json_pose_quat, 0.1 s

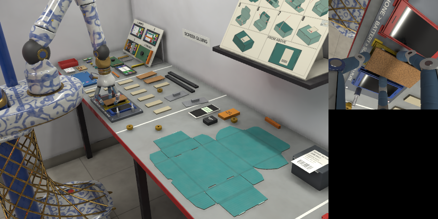R 340 4 42, 0 0 -100, 100 2 0, 57, tips 0 -36 146, 33 18 146, -32 17 147. Base. Camera -137 -1538 808, 40 79 -47, 87 -48 -7
{"arm": {"position": [0.340, 0.004, 0.042], "rotation": [0.001, 0.699, 0.715, -0.003], "gripper": 0.057, "thumb": [0.000, -0.036, 0.146], "index": [0.033, 0.018, 0.146], "middle": [-0.032, 0.017, 0.147]}, "base": [0.000, 0.000, 0.000]}

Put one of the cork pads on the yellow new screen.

{"arm": {"position": [0.341, 0.004, 0.042], "rotation": [0.000, 0.699, 0.715, -0.002], "gripper": 0.042, "index": [0.030, 0.017, 0.146], "middle": [-0.028, 0.017, 0.146]}}
